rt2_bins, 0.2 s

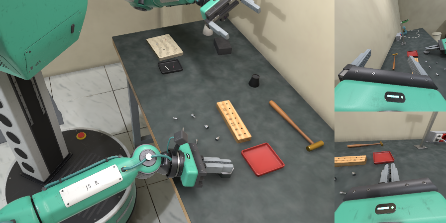R 681 -71 38, 83 51 -22, 56 -80 21, 7. L 578 293 225, 86 -50 -7, -48 -77 -42, 110. Camera 756 -577 719, -30 64 -71, 90 43 0

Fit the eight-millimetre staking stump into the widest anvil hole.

0 127 128 129 128 128 128 255 128 128 128 128 128 128 0
